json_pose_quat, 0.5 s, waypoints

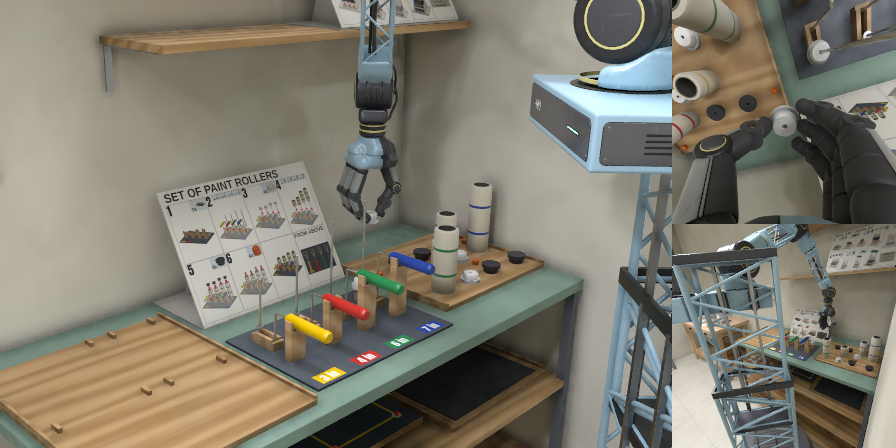R 420 -558 183, 0 -1 -100, 91 42 0, 32, tips 0 -28 176, 30 23 178, 0 28 178, -30 23 178. Base. Camera 507 1262 750, 0 -95 -32, -100 0 1
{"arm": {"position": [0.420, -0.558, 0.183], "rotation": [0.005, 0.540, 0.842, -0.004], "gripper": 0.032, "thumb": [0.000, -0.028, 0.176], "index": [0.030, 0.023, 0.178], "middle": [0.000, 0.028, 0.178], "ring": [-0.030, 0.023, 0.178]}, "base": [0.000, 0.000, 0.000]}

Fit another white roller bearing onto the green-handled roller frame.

{"arm": {"position": [0.512, -0.387, 0.256], "rotation": [0.001, 0.560, 0.828, 0.000], "gripper": 0.017, "thumb": [0.000, -0.025, 0.175], "middle": [0.000, 0.023, 0.177]}}
